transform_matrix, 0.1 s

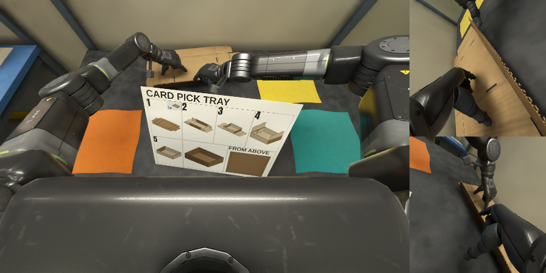R 501 1 69, 12 13 -98, 65 74 18, 72, tips 15 -12 123, 16 106 124, 6 43 74, -10 41 66, -21 39 60. L 650 153 12, 31 5 -95, -20 98 -1, 74, tips 13 15 122, 14 -105 124, 6 -44 75, -10 -40 66, -22 -39 60. Base. Head 0 66. Camera 58 0 574, 39 0 -92, 0 -100 0
right matrix: -0.747 0.654 0.118 0.501 0.664 0.736 0.132 0.001 -0.001 0.177 -0.984 0.069; gripper: 0.072; thumb: 0.015 -0.012 0.123; index: 0.016 0.106 0.124; middle: 0.006 0.043 0.074; ring: -0.010 0.041 0.066; little: -0.021 0.039 0.060
left matrix: -0.929 -0.202 0.310 0.650 -0.195 0.979 0.053 0.153 -0.315 -0.011 -0.949 0.012; gripper: 0.074; thumb: 0.013 0.015 0.122; index: 0.014 -0.105 0.124; middle: 0.006 -0.044 0.075; ring: -0.010 -0.040 0.066; little: -0.022 -0.039 0.060
base: 0.000 0.000 0.000
head: 0.001 1.152

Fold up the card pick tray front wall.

right matrix: -0.748 0.654 0.117 0.502 0.664 0.736 0.131 0.001 0.000 0.176 -0.984 0.068
left matrix: -0.932 -0.198 0.305 0.648 -0.191 0.980 0.051 0.155 -0.309 -0.011 -0.951 0.002; gripper: 0.070; thumb: 0.016 0.011 0.124; index: 0.015 -0.106 0.124; ring: -0.010 -0.041 0.066; little: -0.021 -0.039 0.060
